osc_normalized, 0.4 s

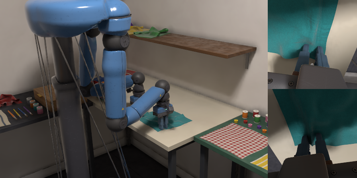R 338 -112 13, 0 -1 -100, 98 20 0, 17. L 282 77 13, 0 0 -100, -99 -15 0, 17. Base. Camera -301 -1428 766, 32 88 -34, 93 -36 -5

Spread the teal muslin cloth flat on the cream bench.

[-0.015, -0.011, 0.003, 0.006, 0.004, 0.002, 0.32, -0.010, 0.002, -0.001, 0.000, 0.000, 0.000, 0.64, 0.000, 0.000, 0.000]
